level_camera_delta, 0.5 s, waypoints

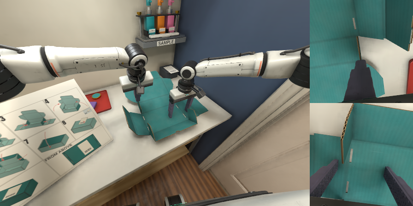R 136 452 384, 0 100 1, -92 0 -40, 100. L -92 369 409, -12 95 30, -92 1 -40, 0. Base. Head -9 45. Camera 467, 0 70 71, 100 0 0

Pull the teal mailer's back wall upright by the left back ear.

R500514498499500500501 L530515440519500509501 B500500500
